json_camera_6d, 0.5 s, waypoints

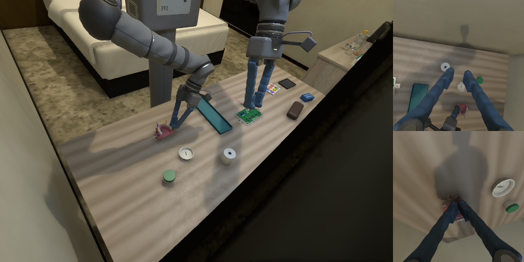R -92 -27 755, -44 81 39, 56 59 -58, 1. L 160 -80 508, -9 90 43, -74 23 -63, 22. Camera 609, 16 -64 -75
{"right": {"position": [-0.092, -0.027, 0.755], "rotation": [0.702, 0.040, 0.711, 0.559, 0.587, -0.585], "gripper": 0.001}, "left": {"position": [0.160, -0.080, 0.508], "rotation": [0.667, 0.374, -0.645, -0.739, 0.226, -0.634], "gripper": 0.022}}

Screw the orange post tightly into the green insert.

{"right": {"position": [-0.092, -0.028, 0.755], "rotation": [0.752, 0.569, -0.332, -0.489, 0.145, -0.860], "gripper": 0.000}, "left": {"position": [0.160, -0.080, 0.508], "rotation": [0.667, 0.374, -0.644, -0.739, 0.225, -0.635], "gripper": 0.022}}
